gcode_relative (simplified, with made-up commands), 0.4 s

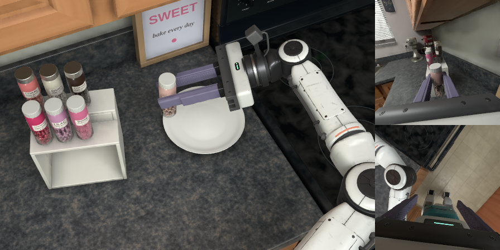R 300 55 361, 0 0 -100, 0 -100 0, 128. L 375 610 217, -67 70 -26, 72 69 0, 32. Camera -55 238 942, 45 33 -83, 60 -80 1

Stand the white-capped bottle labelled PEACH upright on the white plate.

T2 G91 G1 X76.4 Y-11.3 Z-45.7 A0.1 B0.2 C-9.8 S28.0
